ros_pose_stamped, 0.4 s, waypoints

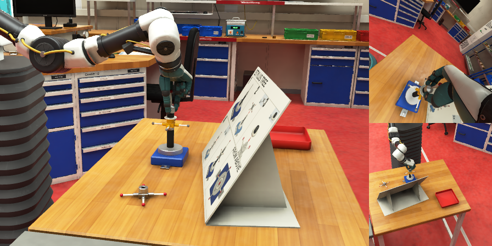R 600 -261 156, 0 0 -100, 27 96 0, 17, tips 16 31 124, 24 62 125, 6 64 125, -10 43 56, -22 41 51. Base. Camera 619 -1398 437, 2 96 -28, 100 -1 2
pose: {position: {x: 0.6004, y: -0.2606, z: 0.1555}, orientation: {x: 0.138, y: 0.990, z: 0.000, w: 0.001}}
gripper: {position: 0.0168}
thumb: {thumb_x: 0.0162, thumb_y: 0.0310, thumb_z: 0.1241}
index: {index_x: 0.0243, index_y: 0.0620, index_z: 0.1247}
middle: {middle_x: 0.0055, middle_y: 0.0637, middle_z: 0.1252}
ring: {ring_x: -0.0099, ring_y: 0.0429, ring_z: 0.0558}
little: {little_x: -0.0221, little_y: 0.0415, little_z: 0.0507}
base: {forward: 0.0000, left: 0.0000, turn_left: 0.000}

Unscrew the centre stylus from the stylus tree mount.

pose: {position: {x: 0.5990, y: -0.2591, z: 0.1555}, orientation: {x: 0.496, y: 0.868, z: -0.001, w: -0.001}}
gripper: {position: 0.0232}
thumb: {thumb_x: 0.0162, thumb_y: 0.0281, thumb_z: 0.1241}
index: {index_x: 0.0240, index_y: 0.0651, index_z: 0.1247}
middle: {middle_x: 0.0055, middle_y: 0.0663, middle_z: 0.1252}
ring: {ring_x: -0.0099, ring_y: 0.0419, ring_z: 0.0583}
little: {little_x: -0.0216, little_y: 0.0410, little_z: 0.0532}
base: {forward: 0.0000, left: 0.0006, turn_left: 0.001}
